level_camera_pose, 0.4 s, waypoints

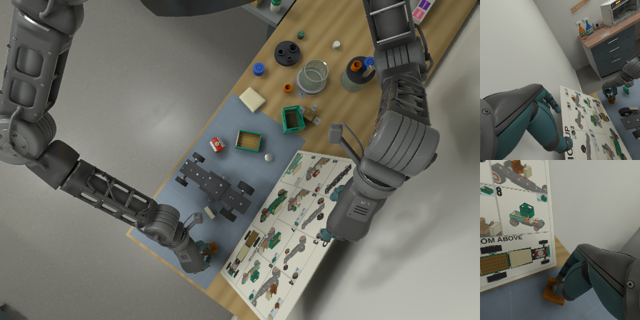R -86 1000 -103, 34 94 6, 17 0 -98, 0, tips 15 37 124, 16 56 125, 6 44 71, -10 40 63. L 173 634 4, 0 100 0, 32 0 95, 35, tips 15 -12 124, 15 -81 125, 7 -44 74, -10 -40 66. Base. Camera 1040, 1 99 17, 100 -1 0
R478750224534594506517500402000t500500500i500500500m500500500r500500500 L543658251500600500532500595035t500500500i500500500m500500500r500500500 B500500500

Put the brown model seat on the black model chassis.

R479732229531594512536500407000t501510497i502490497m500500495r500501495 L543658251500600500532500595036m500500499
